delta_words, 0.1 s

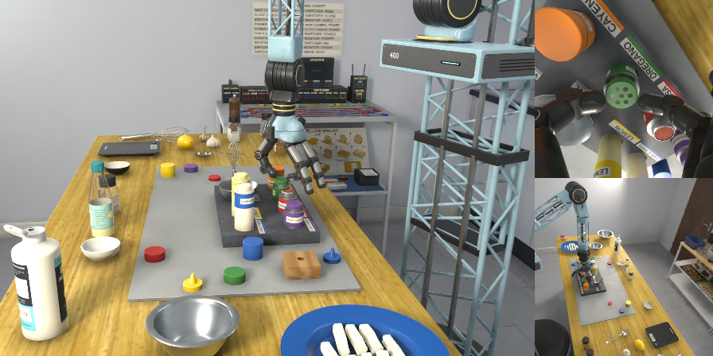R 49 455 1391, 0 100 0, 80 0 -60, 34, tips 0 -32 158, 30 104 172, 0 25 160, -30 104 171. Base. Camera 1455, 1 31 95, 100 -2 0

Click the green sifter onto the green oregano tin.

R left 6 up 32 away 6 cw 1 open 17t500491504i500512492m500511503r500513492 B500500500
